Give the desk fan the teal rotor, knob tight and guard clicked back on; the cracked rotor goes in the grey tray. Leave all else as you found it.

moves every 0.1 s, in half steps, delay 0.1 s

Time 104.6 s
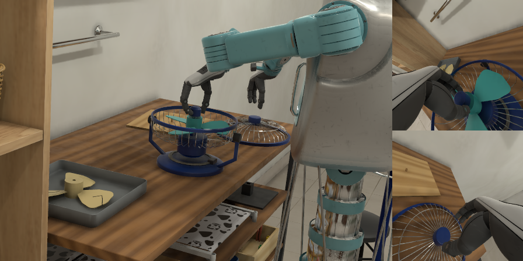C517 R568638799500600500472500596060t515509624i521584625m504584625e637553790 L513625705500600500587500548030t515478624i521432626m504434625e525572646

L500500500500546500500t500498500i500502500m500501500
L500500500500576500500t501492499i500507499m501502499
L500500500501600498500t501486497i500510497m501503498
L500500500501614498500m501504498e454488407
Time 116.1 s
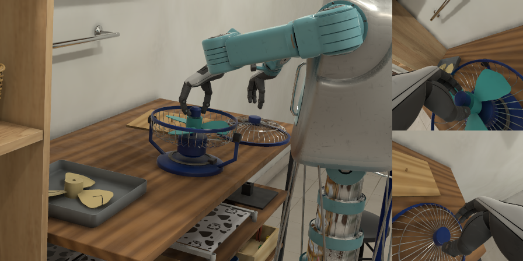C517 R568638799500600500472500596060t515509624i521584625m504584625e637553790 L513625705500600500587500549039t515480624i521426625m504426626e525573646

Lt500496500i500505500
L499500502500502500500t500496500i500505500m500506500
Lt500502500i500505500m500506500
L500500500500506500500t500502500i501500500m500506500
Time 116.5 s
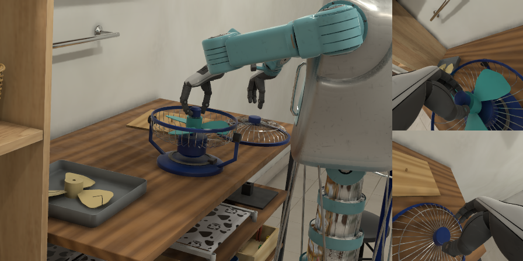C517 R568638799500600500472500596060t515509624i521584625m504584625e637553790 L513625705500600500587500549029t515477624i521432626m504433626e525573646

L500500500500524500500t501496499i500502499m500501499
L502500501500546500500t501488498i500507498m501503498e473486469
L500500500500576500500t501486498i499509498
L498500499500600500500m501504498
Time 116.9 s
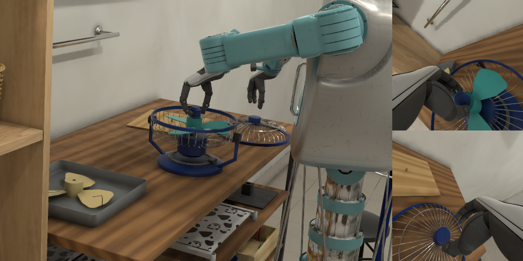C517 R568638799500600500472500596060t515509624i521584625m504584625e637553790 L513625705500600500596500527027t516476624i521433625m504435625e520571640

L498500499500612500500t500487497i499509498m500505498e449468412
L500500500500616500500t500485496i500510497m500506498
L500500500501616498500t500484496i500511497e464464411
L498500499501614498500t500483496i500512497
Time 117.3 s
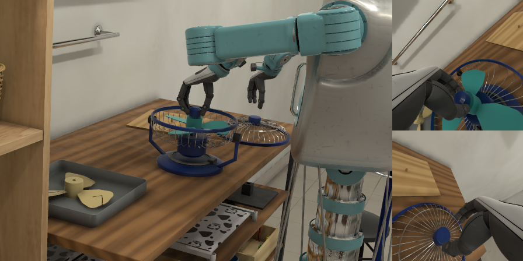C517 R568638799500600500472500596060t515509624i521584625m504584625e637553790 L513625705500600499591500459026t516475624i521433625m504435625e512566626

L498500499501608498500
L500500500500602500500e487450466
L500500500500590500500
L498500499501576498500
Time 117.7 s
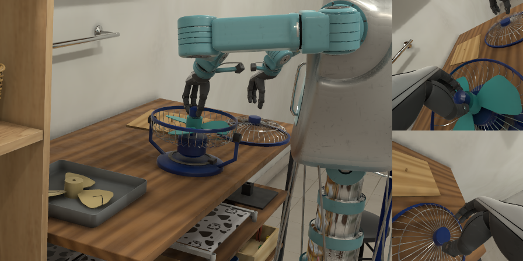C517 R568638799500600500472500596060t515509624i521584625m504584625e637553791 L514626705500600499535499406025t515474624i522433625m504435625e508558614

L498500499501566498500
L498500499500564500500
L497500501500570500500e507554509
L497500501500576500500e515580518
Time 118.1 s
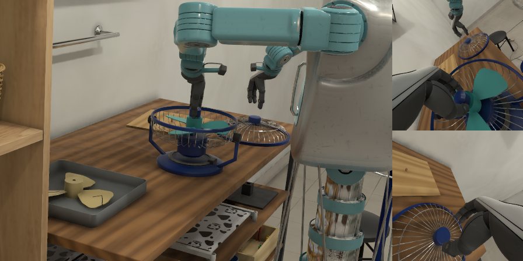C517 R568638799500600500472500596060t515509624i521584625m504584625e637553791 L514625705500600499485499401025t515474624i522433626m504435625e508554614

L498500499500580500500
L498500499500594500500
L498500499500606500500
L498500499500600500500
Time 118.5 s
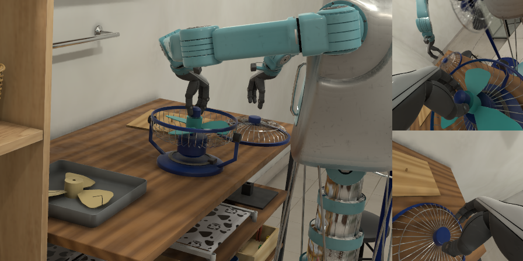C517 R568638799500600500472500596060t515509624i521584625m504584625e637553791 L513626705500600499433499426025t516474624i522433626m504435625e511566622

L500500500500590500500
L500500500499576502500
L501498498499546502500
hold
